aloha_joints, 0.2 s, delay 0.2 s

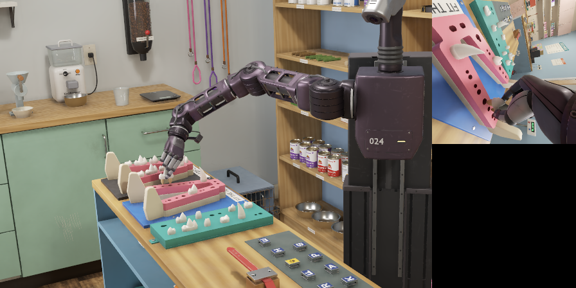R joints 80 135 -118 66 -12 57 34, 21 -662 92, 25 -47 -85, 88 47 0, 7, tips 13 25 105, 13 51 105, 6 37 58, -8 35 51, -18 33 46. Torso joints 712. Base. Camera 1787 19 712, -92 -27 -27, -27 96 -5
[1.394, 2.358, -2.059, 1.151, -0.203, 0.997, 0.598, 0.08, 0.013, 0.025, 0.105, 0.013, 0.051, 0.105, 0.006, 0.037, 0.058, -0.008, 0.035, 0.051, -0.018, 0.033, 0.046, 0.712, 0.000, 0.000, 0.000]

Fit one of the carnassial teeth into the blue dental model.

[1.430, 2.346, -2.093, 1.138, -0.206, 0.987, 0.583, 0.00, 0.013, 0.030, 0.103, 0.014, 0.046, 0.105, 0.006, 0.037, 0.058, -0.008, 0.034, 0.051, -0.018, 0.033, 0.046, 0.712, 0.000, 0.000, 0.000]
